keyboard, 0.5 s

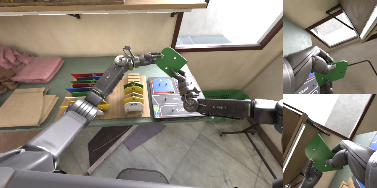R 160 364 455, -78 -34 52, 55 0 83, 0, tips 13 33 105, 18 47 106, 3 44 105, -11 41 103, -24 43 92. L 97 315 499, 91 -24 -34, -40 -26 -88, 0, tips 13 -34 104, 20 -44 105, 5 -44 104, -9 -36 47, -18 -36 42. Base. Head 4 51. Camera 582, 0 78 63, 100 0 0

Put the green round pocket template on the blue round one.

R> d2 f2 w1 x1 thumb 4 21 -17 index -1 -14 -9 middle 1 -8 -4 ring 2 -4 -2 L> d2 f2 w1 thumb -6 37 23 index 5 -19 10 middle 1 -17 10
